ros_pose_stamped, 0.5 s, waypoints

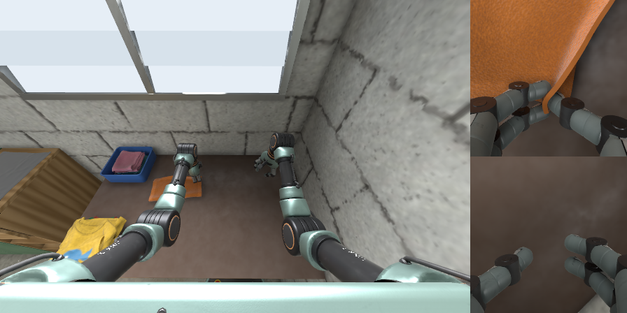R 578 -137 117, 10 17 -98, 70 69 19, 29, tips 0 -24 146, 12 23 147, -12 23 147. L 589 206 36, 6 1 -100, 96 27 6, 0, tips 0 6 143, 12 -6 143, -12 -5 144. Base. Head 0 50. Camera 132 0 768, 64 0 -77, 0 -100 0
right_pose: {position: {x: 0.5779, y: -0.1371, z: 0.1173}, orientation: {x: 0.380, y: 0.920, z: 0.099, w: 0.014}}
right_gripper: {position: 0.0295}
right_thumb: {thumb_x: 0.0000, thumb_y: -0.0237, thumb_z: 0.1456}
right_index: {index_x: 0.0115, index_y: 0.0229, index_z: 0.1468}
right_middle: {middle_x: -0.0115, middle_y: 0.0227, middle_z: 0.1465}
left_pose: {position: {x: 0.5894, y: 0.2056, z: 0.0363}, orientation: {x: 0.603, y: 0.797, z: 0.021, w: 0.019}}
left_gripper: {position: 0.0000}
left_thumb: {thumb_x: 0.0000, thumb_y: 0.0062, thumb_z: 0.1426}
left_index: {index_x: 0.0115, index_y: -0.0058, index_z: 0.1434}
left_middle: {middle_x: -0.0115, middle_y: -0.0053, middle_z: 0.1436}
base: {forward: 0.0000, left: 0.0000, turn_left: 0.000}
head: {pan: 0.001, tilt: 0.874}

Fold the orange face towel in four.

right_pose: {position: {x: 0.5779, y: -0.1369, z: 0.1174}, orientation: {x: 0.380, y: 0.920, z: 0.099, w: 0.014}}
right_gripper: {position: 0.0296}
right_thumb: {thumb_x: 0.0000, thumb_y: -0.0238, thumb_z: 0.1455}
right_index: {index_x: 0.0115, index_y: 0.0230, index_z: 0.1467}
right_middle: {middle_x: -0.0115, middle_y: 0.0233, middle_z: 0.1465}
left_pose: {position: {x: 0.5840, y: 0.2080, z: 0.0295}, orientation: {x: 0.603, y: 0.797, z: 0.014, w: 0.010}}
left_thumb: {thumb_x: 0.0000, thumb_y: -0.0182, thumb_z: 0.1268}
left_index: {index_x: 0.0115, index_y: 0.0112, index_z: 0.1345}
left_middle: {middle_x: -0.0115, middle_y: 0.0116, middle_z: 0.1346}
base: {forward: 0.0001, left: 0.0001, turn_left: 0.000}
head: {pan: 0.001, tilt: 0.872}
